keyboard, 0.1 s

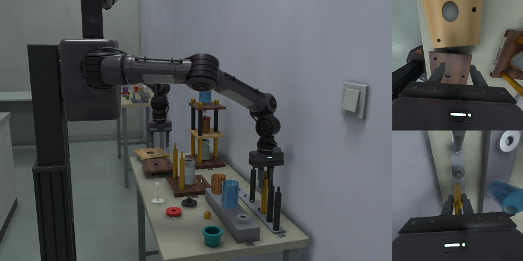R 247 484 1217, 0 100 0, -96 0 -27, 20. L -171 490 1729, 0 100 0, 96 0 27, 61. Base. Camera 602, 0 23 97, 100 -1 0

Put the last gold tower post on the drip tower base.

R> r3 x6
